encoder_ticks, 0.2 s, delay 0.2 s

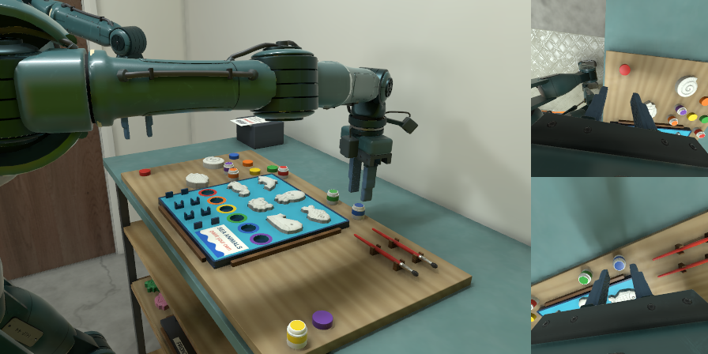R joints 89 18 -101 41 -82 81 38, 631 -209 79, 0 0 -100, -27 -96 0, 36. L joints 118 62 -122 127 96 -77 139, 357 249 135, 0 0 -100, 98 -21 0, 41. Torso joints 388. Base. Camera 3 -742 431, 55 75 -38, 81 -59 1
3055,2255,893,2520,1119,2971,2486,36,3393,2753,657,3497,3140,1174,3627,41,388,0,0,2048

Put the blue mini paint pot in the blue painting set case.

3050,2252,891,2516,1116,2965,2485,36,3393,2753,657,3497,3140,1174,3626,41,388,0,0,2048
